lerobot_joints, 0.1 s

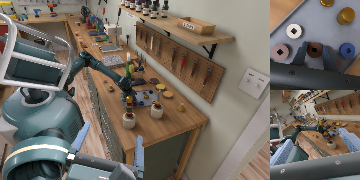R joints 26 65 45 117 -38 82 6, 259 -298 488, 34 94 -7, 90 -35 -26, 110. L joints 93 66 -113 107 -124 63 82, 502 375 20, 41 21 -89, 47 -88 1, 35. Torso joints 417. Base. Camera 236 -525 778, 24 77 -59, 96 -27 3
{"right_j1.pos": 26.4, "right_j2.pos": 64.9, "right_j3.pos": 45.5, "right_j4.pos": 116.7, "right_j5.pos": -38.0, "right_j6.pos": 82.1, "right_j7.pos": 6.0, "right_grip.pos": 100, "left_j1.pos": 92.8, "left_j2.pos": 65.6, "left_j3.pos": -113.5, "left_j4.pos": 107.0, "left_j5.pos": -124.3, "left_j6.pos": 62.7, "left_j7.pos": 82.3, "left_grip.pos": 31, "t1.pos": 416.8, "forward.pos": 0.0, "left.pos": 0.0, "turn_left.pos": 0.0}

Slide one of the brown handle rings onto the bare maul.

{"right_j1.pos": 26.5, "right_j2.pos": 65.2, "right_j3.pos": 45.3, "right_j4.pos": 116.6, "right_j5.pos": -37.9, "right_j6.pos": 82.0, "right_j7.pos": 5.9, "right_grip.pos": 100, "left_j1.pos": 99.1, "left_j2.pos": 65.5, "left_j3.pos": -114.2, "left_j4.pos": 108.8, "left_j5.pos": -119.5, "left_j6.pos": 65.4, "left_j7.pos": 78.4, "left_grip.pos": 26, "t1.pos": 415.8, "forward.pos": -0.1, "left.pos": 0.2, "turn_left.pos": 0.0}
